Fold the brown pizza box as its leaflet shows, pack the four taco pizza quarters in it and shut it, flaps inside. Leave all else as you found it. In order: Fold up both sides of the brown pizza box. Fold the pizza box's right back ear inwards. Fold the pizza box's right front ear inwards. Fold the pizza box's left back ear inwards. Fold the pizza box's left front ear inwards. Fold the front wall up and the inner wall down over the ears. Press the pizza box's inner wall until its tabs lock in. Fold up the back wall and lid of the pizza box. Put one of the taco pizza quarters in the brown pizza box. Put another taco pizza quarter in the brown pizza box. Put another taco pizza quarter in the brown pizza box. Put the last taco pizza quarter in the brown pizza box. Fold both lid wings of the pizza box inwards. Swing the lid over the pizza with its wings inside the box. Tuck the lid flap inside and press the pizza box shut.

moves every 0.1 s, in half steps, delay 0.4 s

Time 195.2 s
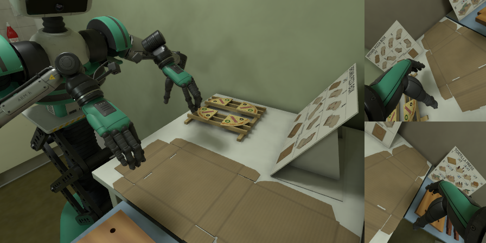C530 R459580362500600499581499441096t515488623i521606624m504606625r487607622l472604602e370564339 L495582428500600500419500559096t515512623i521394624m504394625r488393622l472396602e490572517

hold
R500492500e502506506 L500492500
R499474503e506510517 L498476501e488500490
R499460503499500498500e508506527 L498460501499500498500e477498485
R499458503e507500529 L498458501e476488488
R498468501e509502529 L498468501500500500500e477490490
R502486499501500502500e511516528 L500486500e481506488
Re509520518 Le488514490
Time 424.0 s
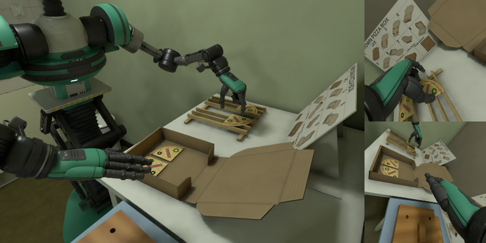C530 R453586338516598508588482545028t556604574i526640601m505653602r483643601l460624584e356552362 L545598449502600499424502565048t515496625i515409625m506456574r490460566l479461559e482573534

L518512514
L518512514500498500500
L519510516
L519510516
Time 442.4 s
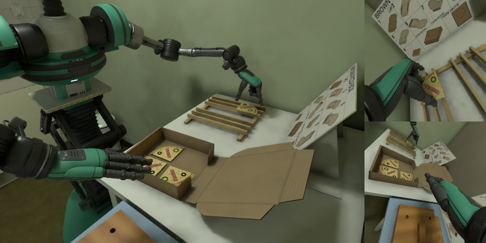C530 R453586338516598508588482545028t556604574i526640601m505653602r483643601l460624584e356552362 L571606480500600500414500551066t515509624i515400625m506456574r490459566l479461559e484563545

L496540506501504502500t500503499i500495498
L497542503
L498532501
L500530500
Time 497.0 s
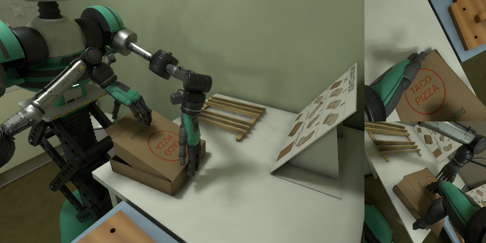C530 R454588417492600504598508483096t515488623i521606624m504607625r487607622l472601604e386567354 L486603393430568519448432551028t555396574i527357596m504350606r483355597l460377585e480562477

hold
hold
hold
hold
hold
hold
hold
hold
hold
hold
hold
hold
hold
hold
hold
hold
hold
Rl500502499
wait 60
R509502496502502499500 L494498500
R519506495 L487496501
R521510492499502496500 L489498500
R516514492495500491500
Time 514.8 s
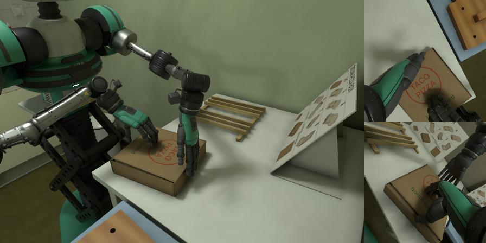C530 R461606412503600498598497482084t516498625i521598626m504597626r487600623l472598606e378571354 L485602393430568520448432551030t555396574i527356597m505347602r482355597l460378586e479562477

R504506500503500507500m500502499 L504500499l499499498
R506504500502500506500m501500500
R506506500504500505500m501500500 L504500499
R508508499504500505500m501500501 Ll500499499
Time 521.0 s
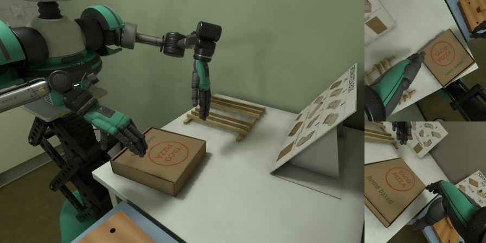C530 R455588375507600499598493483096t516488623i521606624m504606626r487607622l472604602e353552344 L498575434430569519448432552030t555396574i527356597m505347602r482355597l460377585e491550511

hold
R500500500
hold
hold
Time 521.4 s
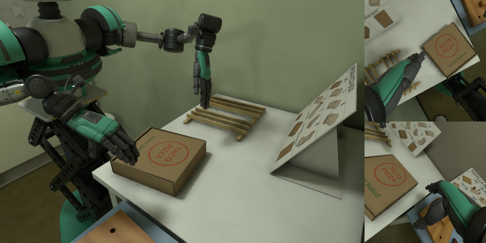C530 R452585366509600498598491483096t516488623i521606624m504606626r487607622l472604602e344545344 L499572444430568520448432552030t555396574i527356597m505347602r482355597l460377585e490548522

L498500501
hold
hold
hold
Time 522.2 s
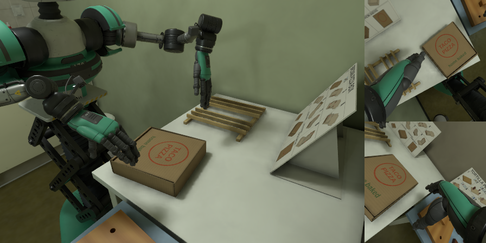C530 R452586366509600498598491483096t516488623i521606624m504606626r487607622l472604602e344545344 L499572444430568520448432551030t555396574i527356597m505347602r482355597l460377585e490548522

hold
hold
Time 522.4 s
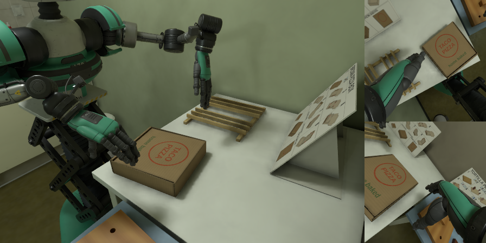C530 R452586366509600498598491483096t516488623i521606624m504606626r487607622l472604602e344545344 L499572444430568520448432551030t555396574i527356597m505347602r482355597l460377585e490548522

hold
hold
hold
hold
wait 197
done
